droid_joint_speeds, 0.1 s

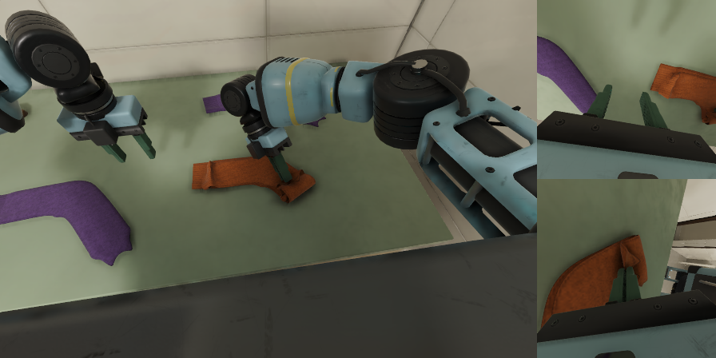R joints 114 1 -112 58 113 -109 112, 470 -91 828, -55 -38 -74, -62 -41 67, 2. L joints 119 46 -90 104 91 -90 59, 508 223 923, 0 -1 -100, 1 -100 1, 50. Torso joints 393. Base. Head -8 58. Camera 187 -10 1282, 52 -7 -85, -14 -99 0

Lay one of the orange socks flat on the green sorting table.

[0.00, 0.00, 0.00, 0.00, 0.00, 0.00, 0.00, 0.99, 0.00, 0.00, 0.00, 0.00, 0.00, 0.00, 0.00, 0.55, 0.000, 0.000, 0.000, 0.00, 0.00, 0.00]
